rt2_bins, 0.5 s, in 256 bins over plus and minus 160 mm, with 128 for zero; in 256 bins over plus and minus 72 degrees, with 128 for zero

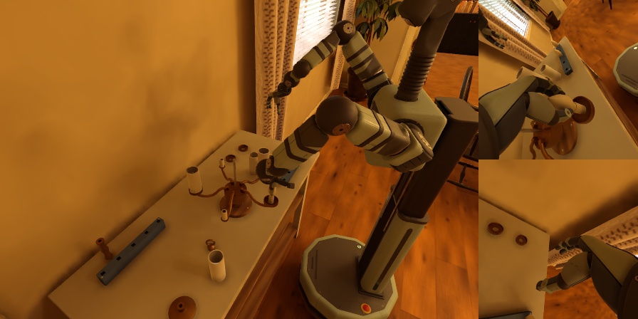R 524 -240 1094, 0 0 -100, 71 -71 0, 69, tips 13 -1 104, 20 80 105, 6 80 105, -8 34 55. L 450 189 961, 1 -1 -100, -2 100 -1, 24, tips 15 -21 104, 21 -58 105, 4 -57 105, -8 -36 47. Base. Camera 363 905 1642, 23 -77 -60, -96 -27 -2

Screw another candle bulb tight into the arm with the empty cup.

0 128 128 128 128 128 128 35 128 128 128 128 128 128 128 128 128 128 128 128 128 128 134 128 128 128 166 131 139 130 130 121 130 127 121 130 128 128 128 128 128 128
